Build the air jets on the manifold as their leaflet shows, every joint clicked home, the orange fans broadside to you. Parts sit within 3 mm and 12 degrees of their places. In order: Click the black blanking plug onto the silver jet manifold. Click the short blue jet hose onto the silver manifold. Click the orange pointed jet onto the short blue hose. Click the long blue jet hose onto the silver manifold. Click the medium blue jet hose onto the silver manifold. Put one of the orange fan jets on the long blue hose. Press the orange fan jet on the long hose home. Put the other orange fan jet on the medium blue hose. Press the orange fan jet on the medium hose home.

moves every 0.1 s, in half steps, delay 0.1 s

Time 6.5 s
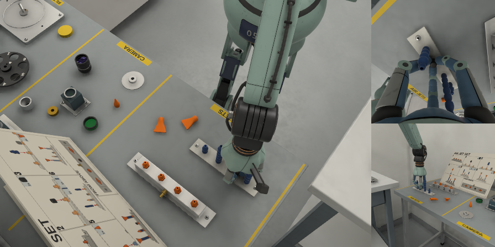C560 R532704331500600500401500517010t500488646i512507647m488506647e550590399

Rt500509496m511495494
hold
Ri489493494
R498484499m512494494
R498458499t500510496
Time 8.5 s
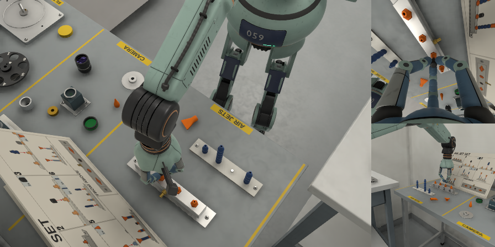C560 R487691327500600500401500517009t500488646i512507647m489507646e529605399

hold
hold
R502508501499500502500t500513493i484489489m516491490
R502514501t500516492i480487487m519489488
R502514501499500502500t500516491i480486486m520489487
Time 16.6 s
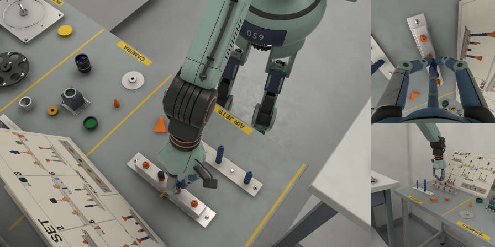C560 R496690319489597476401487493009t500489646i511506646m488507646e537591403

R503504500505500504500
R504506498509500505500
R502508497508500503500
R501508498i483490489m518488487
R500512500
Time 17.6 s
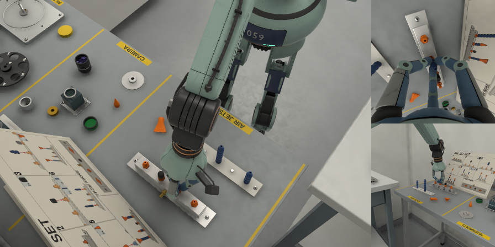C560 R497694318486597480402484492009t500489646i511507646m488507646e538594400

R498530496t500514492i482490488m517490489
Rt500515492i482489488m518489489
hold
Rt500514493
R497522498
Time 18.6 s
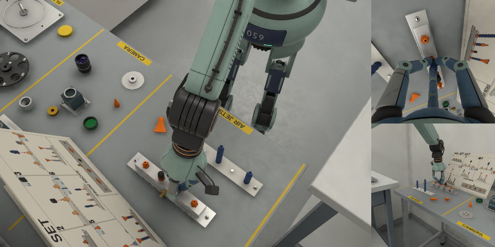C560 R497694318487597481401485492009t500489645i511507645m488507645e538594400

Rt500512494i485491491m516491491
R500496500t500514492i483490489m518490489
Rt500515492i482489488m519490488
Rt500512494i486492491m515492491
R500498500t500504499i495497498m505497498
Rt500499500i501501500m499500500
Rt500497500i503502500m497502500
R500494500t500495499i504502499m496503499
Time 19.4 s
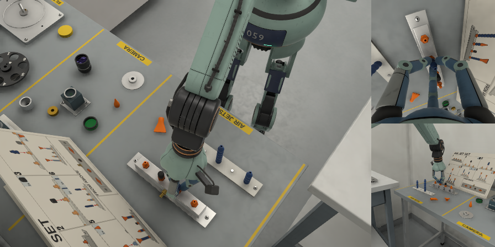C560 R497693318487597481401485492012t500488646i512507646m487507646e538594401

R499472502t500491500i507503500m494504500
R494452511i505503501m496502501
R477454536498506499500t500496501m498501501
R461470561498514499500
R448486576497518500500i501500500
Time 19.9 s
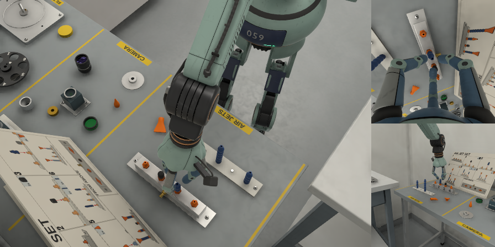C560 R493685324486597480401485495027t500478647i518511647m481511646e537586407

R445500581497518500500
R444506586497518500500
R444506586497518500500
R444506586497520500500
R445506584497518500500
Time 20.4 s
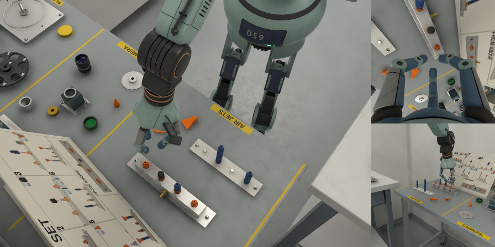C560 R478685346483596479402485513028t500478647i519511646m481511646e532577418

R445506584497518500500
R445508584499518502500
R445506584499518502500
R446508582497518500500
R451512576497520500500
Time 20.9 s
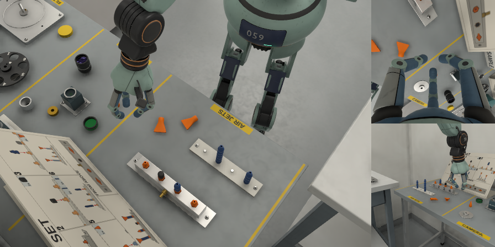C560 R463687369479596480406485530028t500478647i519511646m481511646e527573428

R456518567496520502500
R469534547499516502500
R483546525499512502500
R495536509
R499518502
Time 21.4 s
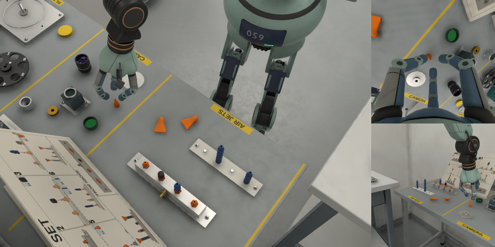C560 R455694382476595480411486543028t500478647i519511646m481511646e522575430

hold
hold
R500500500
hold
R500504500
R500518500
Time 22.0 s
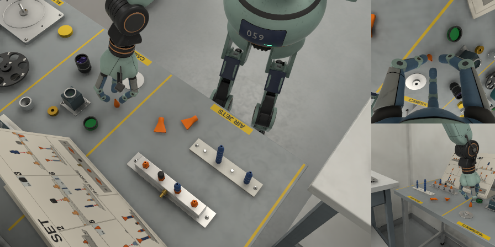C560 R455696382475595480411485543028t500478647i519511646m481511646e521576429

R500534500
R500540500
R500534500
R500518500
hold
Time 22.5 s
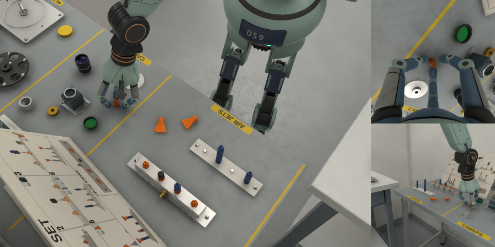C560 R455704382475595480411486543028t500478647i519511646m481511646e518580427

hold
R500500500t500505500i496498500m504498500
hold
Rt500505500i496498500m504498500
Rt500505500i496497500m504497500
Rt500505500i496497500m504497500
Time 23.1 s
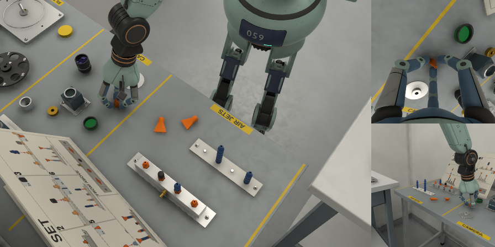C560 R454705382475595480411486543019t500483647i515509647m484509647e517581427

Rt500505500i496497500m504497500
Rt500505500i495498500m505498500
Rt500502499i497499499m503499499
Rt500505497i493496496m507496496
Rt500508495i489494493m510494493
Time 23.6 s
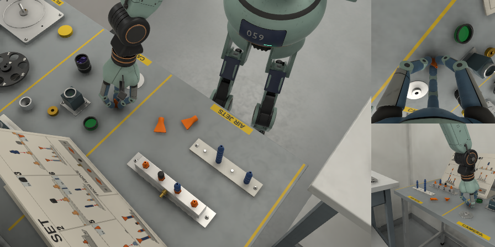C560 R455705382475595480411486543011t500488647i512507647m488507647e518581427

Rt500509495i489494493m511493493
Rt500508496
Rm511494494
hold
hold
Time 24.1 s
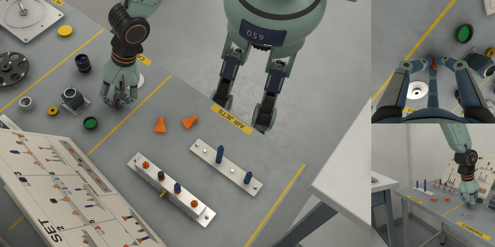C560 R455705382475595480411486543008t500489646i511506646m488506646e517581427

R502476494
R509452485
R529450459501498498500
R543462435504496495500
R550470420504496495500
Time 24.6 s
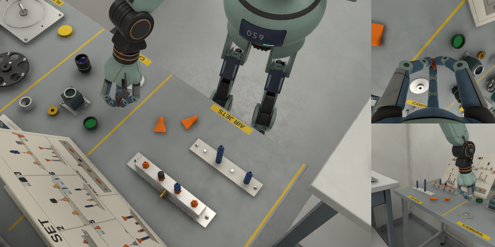C560 R460695374477595481410486542008t500489646i511506646m488506646e524576426

R553472419502496497500
R554472420502496497500
R553472422502494497500
R551472421502494497500
R553470419502496497500
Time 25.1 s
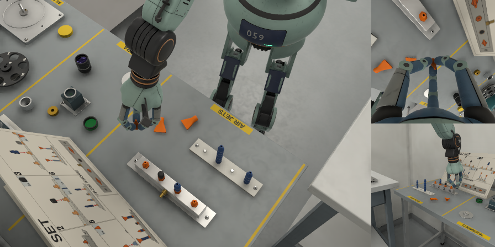C560 R474687352480596483408487538008t500489646i511506646m488506646e531577418

R554470418502496497500
R551472421502496497500i491495495
R551474421501496496500
R553472419501494496500
R552478424504494495500
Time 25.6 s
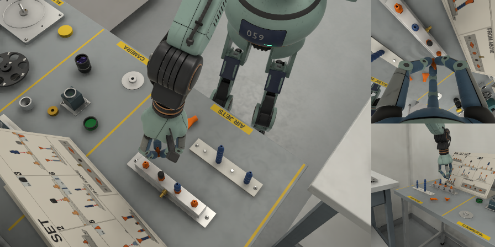C560 R489679330483597485407489534008t500489646i511506646m488506646e537583409

R547486430504494495500
R532514449
R518536471501498498500
R507532488
R502518497
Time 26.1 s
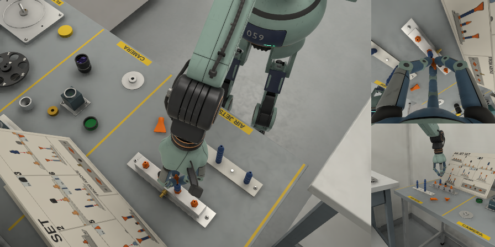C560 R497683318486598487405491531008t500489646i511506646m488506646e539592401

hold
hold
hold
R499510502503500500500t500512494i486493492m516490490
R500516503506500499500t500514492i482491489m519488487
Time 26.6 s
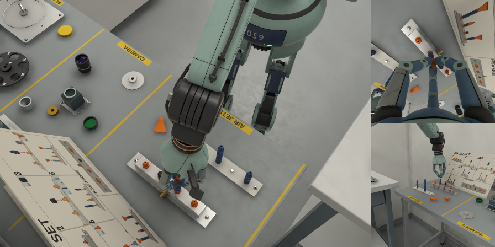C560 R497684319486598487405491531008t500489646i511506646m489506646e539592401

R500518503506500499500t500515492
R500514500m520489487
R498516499m520489486
R499520502m519489487
R499526502
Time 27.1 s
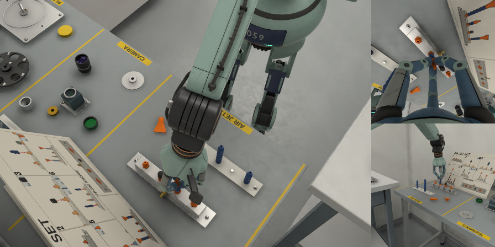C560 R497687319486598489405490531007t500490646i510506645m489505645e538595399

R497532500
R497532500t500514492i481490488m518490488
hold
hold
hold
R499518502
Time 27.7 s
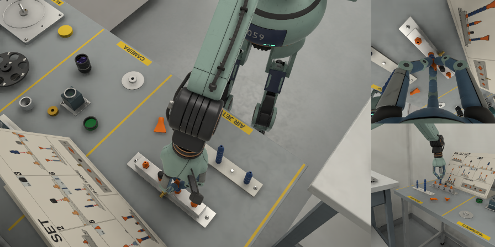C560 R497688319486598489405490531007t500490645i511505645m489506645e538596399

R499506502
R499500502
R499496502
R499496502
R499496502
hold
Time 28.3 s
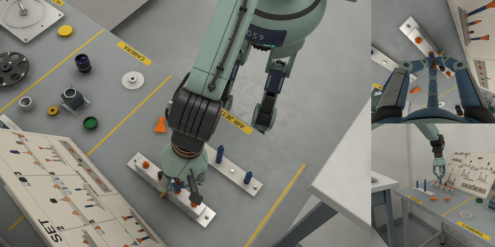C560 R497687319487599490405490530007t500490646i510505645m489505645e538595399

hold
R500498503t500507496i490495495m510495495
R500500503t500501500i499500500m501500500
R499498502t500498500i502501500m498501500
R500492503t500496500i503502500m497502500
R503470502t500491500i506504500m493504500
R508448506500498500500t500491500i507505500m494504501
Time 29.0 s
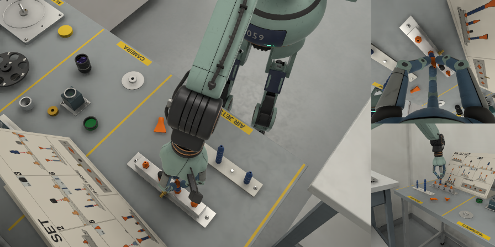C560 R497684319486599490405490531016t500484646i514507646m486507646e539594400

R521448519496490502500t500494500i505503500
R535462530492482504500
R547476541489474507500
R558488550488470509500m499501500
R564492557488468509500
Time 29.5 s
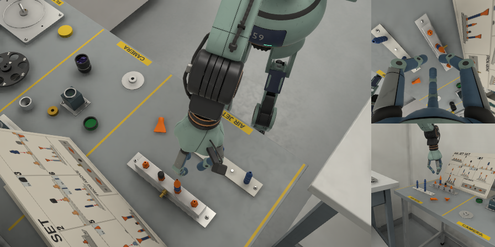C560 R505675326484597481402487516027t500478646i519510646m482510646e544580409

R563492556488468509500
R553496549487468507500
R545504540488470506500
R531522529491474505500
R519536518494480505500
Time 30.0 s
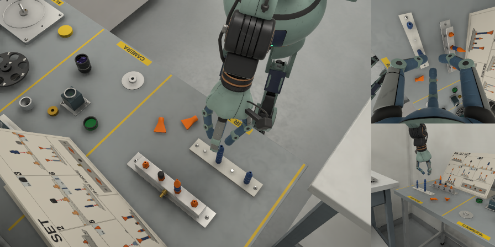C560 R521676339485592464403479487028t500478646i519510646m481511646e553564425

R508532509495488504500
R503516502
R500506500
R500502500
hold
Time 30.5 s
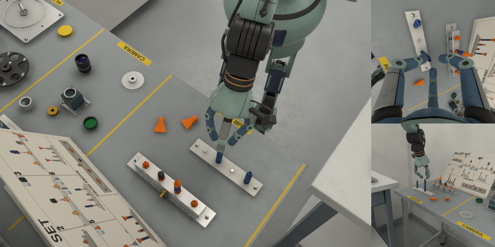C560 R522680340486591461404477483028t500478646i519510646m481511646e552565424

hold
R500518500
R502538501503500500500
R502544501
R500534500
R502522501
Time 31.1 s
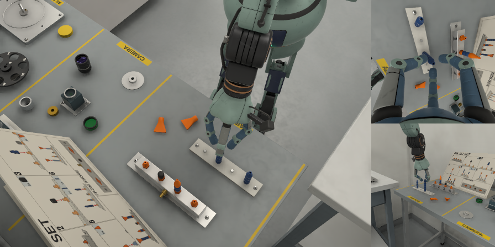C560 R522688340486592462404478482028t500478646i519510646m481511646e551568419

hold
hold
hold
Rt500504500i497499500m504498500
hold
Rt500504500i497499500m504498500
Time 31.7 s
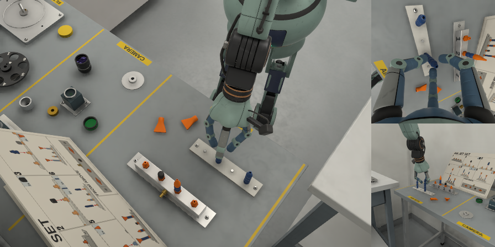C560 R522689340486591462404478482025t500480646i518510646m482510646e551568419

Rt500504500i497498500m504498500
Rt500504500i497498500m504498500
Rt500504500i497498500m504498500
Rt500504500i496498500m504498500
Rt500502500i500501500m500499500
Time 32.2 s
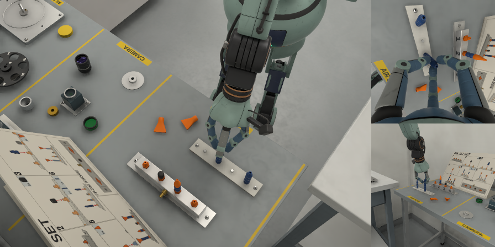C560 R522689340486591462404478482014t500486646i514508646m487508647e551568419

Rt500505498i493496497m507495496
Rt500510494i486492491m515491490
Rt500515491i480488487m520488486
Rm519489488
hold
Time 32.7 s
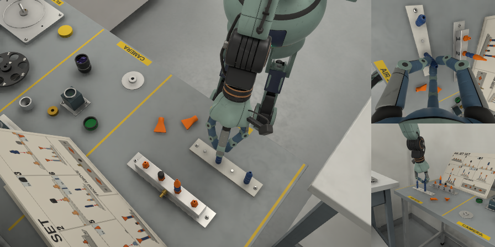C560 R522689340486591462404478482010t500488645i513507645m489506646e551568419

Rt500513493i482490489
hold
hold
R496474495
R493452487
R479448461501500498500
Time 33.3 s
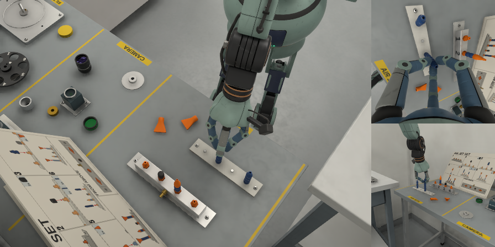C560 R522685339486591462404478482010t500488645i513507645m489506646e552567421

R465458437504500498500
R459462423504500498500
R458464420504500498500
R457464421504500498500
R459470425503500500500
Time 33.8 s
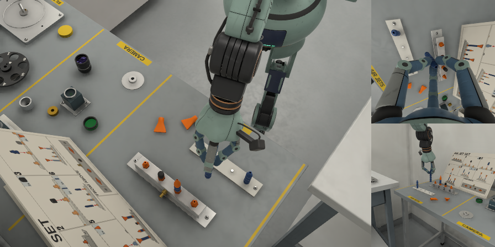C560 R512674322488593466404480482010t500488645i513507645m489507646e547575412

R470498444503500500500
R481526465
R492528484
R498514496
hold
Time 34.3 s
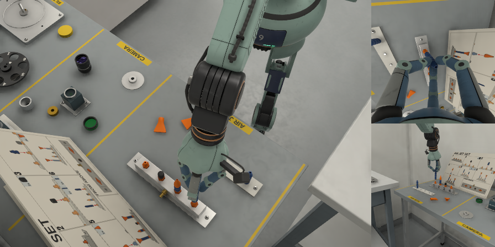C560 R506676311488594468404481481010t500488645i513507645m489507646e544584405

hold
hold
R500510500501500498500
R499516502
R499516502
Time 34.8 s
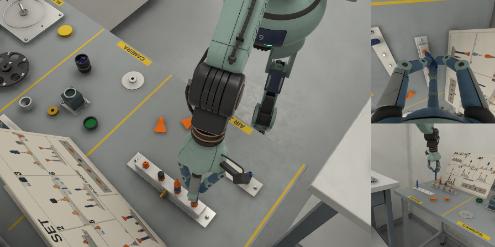C560 R506677311489594468403482481010t500488645i513507645m489507646e543585405

R500514500
R500518500
R500520497
R498524499503500500500
R500530497
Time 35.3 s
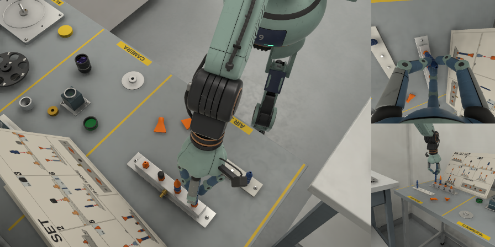C560 R506680311488594468403482481010t500489645i513507645m490507645e543586404

R500530497
R498528499
hold
hold
R500516500
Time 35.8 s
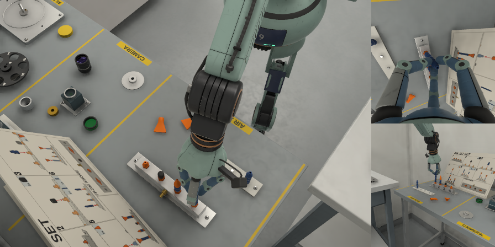C560 R506681311488594468404482481009t500489644i513507646m491508645e543587404

R500506500
R500498500
R499494502
R500494500
hold
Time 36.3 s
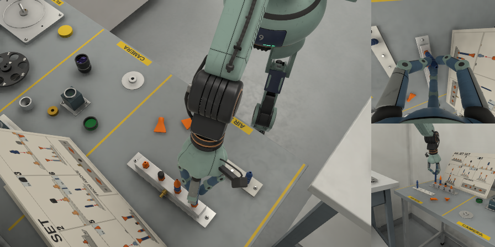C560 R506680311489594469403482481010t500488645i513507646m490507645e543586404

hold
R499498502t500510494i486493492m514492491
Rt500504498i495498497m505497497
Rt500499500i501501500m499501500
R502492501t500497500i503502500m497502500
R508474503500498500500t500495500i504502500m496502500
R518462509497496500500t500493500i505503500m493503500
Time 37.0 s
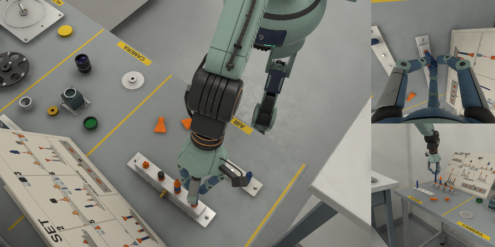C560 R506678311489594469403482481015t500485646i515508646m488508646e543585404

R547480524497494500500t500494501i503502501
R576504539496492502500m496502501
R590516544494490501500
R591516545494490501500i500501500
R585518543496490502500t500499500
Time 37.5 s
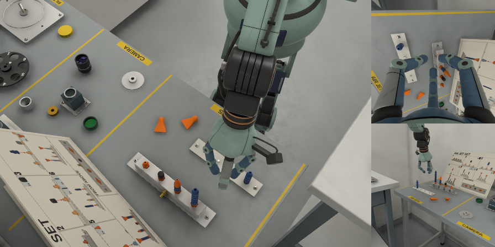C560 R526677321490592463406480474027t500479646i519510647m481511647e552572414

R579522538496490502500
R553536526497492500500
R526546512
R508536503
R502520501
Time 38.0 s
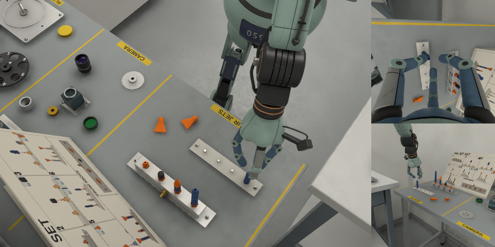C560 R538686326491592461407478470028t500478646i519511647m481511647e557571414

hold
hold
hold
hold
R500520500
R500538500499502502500
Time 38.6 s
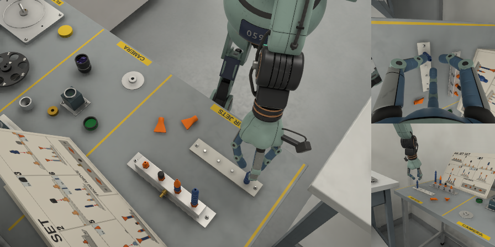C560 R538687327491592461407478469028t500478646i519511647m481511647e556571414

R500542500
R501534498
R500520500498500499500
R500508500
hold
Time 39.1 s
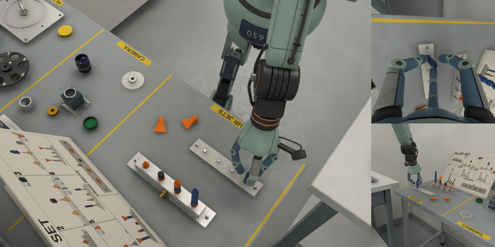C560 R538696326491591460407478470028t500478646i519511647m481511647e556576409

hold
Rt500505500i495497500m504497500
hold
Rt500505500i495497500m505497500
Rt500505500i495497500m505497500
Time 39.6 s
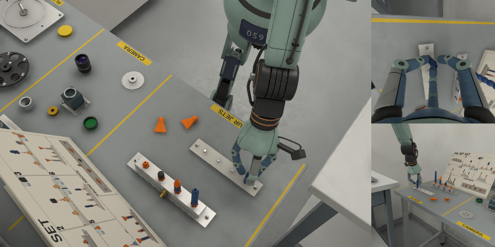C560 R538696326491591460407478470020t500482646i515509647m484509647e556576409

Rt500504500i495497500m505497500
Rt500505500i495497500m505497500
Rt500503498i495497497m505497497
Rt500509495i488493492m512493492
Rt500514492i481489487m519489487
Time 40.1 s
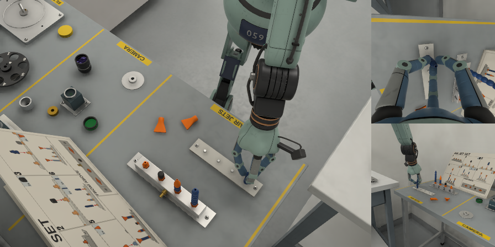C560 R538696326491591460407478470011t500486646i511506647m488507647e556575409

Rt500516491i480489486m520488486
Rt500515492i481489488
Ri482490488
hold
hold
R492472501
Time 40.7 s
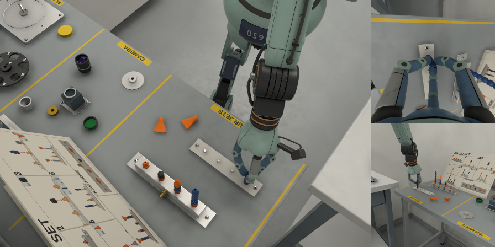C560 R538696326491591460407478470010t500487646i511506646m489507646e556576409

R478448503500502500500
R444452507503510500500
R413468511503516500500
R397474512503518500500
R396474513504518498500
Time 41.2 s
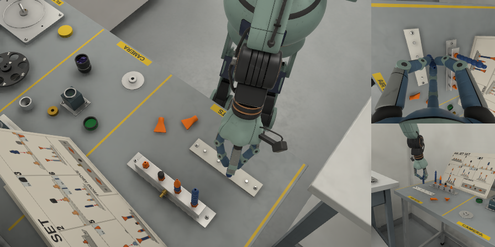C560 R521685329488592462405479479010t500487646i510506646m489507646e550572415

R395474512504518498500
R395476512503518500500
R396476513503516500500
R396476513503518500500
R402480512503518500500
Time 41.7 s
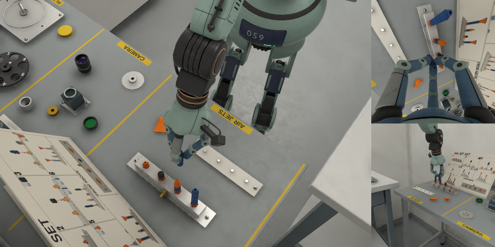C560 R495679332484593467402481492010t500487646i510506646m489507646e542574416

R407488512503520500500
R433514509503516500500
R461538505502512501500
R484534501i483490489m519487487
R497518500
